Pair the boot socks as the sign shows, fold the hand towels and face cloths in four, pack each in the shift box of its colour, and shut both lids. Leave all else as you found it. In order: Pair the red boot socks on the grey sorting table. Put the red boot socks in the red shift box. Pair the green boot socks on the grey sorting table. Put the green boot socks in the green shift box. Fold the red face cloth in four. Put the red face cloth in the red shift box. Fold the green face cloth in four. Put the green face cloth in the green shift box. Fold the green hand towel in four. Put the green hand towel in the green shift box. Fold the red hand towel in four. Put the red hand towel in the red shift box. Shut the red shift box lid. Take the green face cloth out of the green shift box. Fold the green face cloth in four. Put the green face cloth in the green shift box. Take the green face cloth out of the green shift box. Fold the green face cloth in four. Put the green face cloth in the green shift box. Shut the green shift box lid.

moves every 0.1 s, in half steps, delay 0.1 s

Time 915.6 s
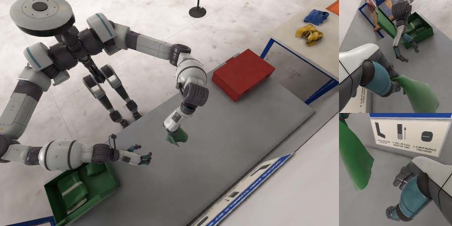C565 R445737305533581548582501442059t521518653i530597655m506597655e293671292 L491695323503600502575496566000t519453654i530437655m506439654e500685437

R543488526511490491500 L514502528500516502500
R543486526511490491500 L514500530502516500500
R543486526511490491500e532526500 L514500530502516500500
R543486526513490490500e534532500 L514500530500518500500
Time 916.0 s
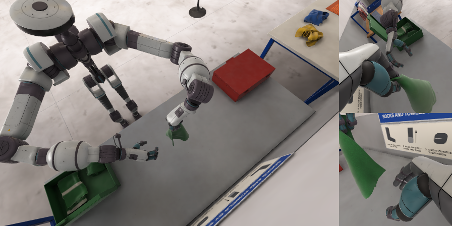C565 R454734311533575557586501449059t521518653i530597655m506597655e300676292 L494695330503600501583497556000t519453654i530437655m506439654e501685440

R544486522515490490500 L514500530500518500500
R544490520515490492500 L512500530502520500500
R544488516515488492500 L512498528502520500500
R545490512517488492500 L512500530502520500500
